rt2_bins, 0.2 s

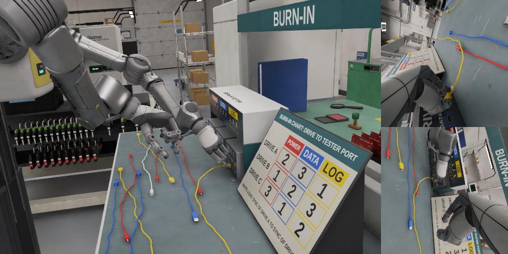R 510 -331 208, 35 -46 -82, 80 60 0, 12, tips 15 31 134, 16 70 136, 7 47 81, -11 44 71. L 719 -98 51, 58 -3 -81, 0 100 -3, 2, tips 16 -37 134, 18 -64 135, 7 -48 67, -11 -46 60. Base. Camera 458 -1195 523, 12 95 -28, 99 -15 -7

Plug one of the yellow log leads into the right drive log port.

0 128 128 128 128 128 128 227 128 128 128 128 128 128 128 128 128 128 128 128 131 128 128 126 128 125 255 129 127 127 128 129 127 128 128 128 128 128 128 128 128 128
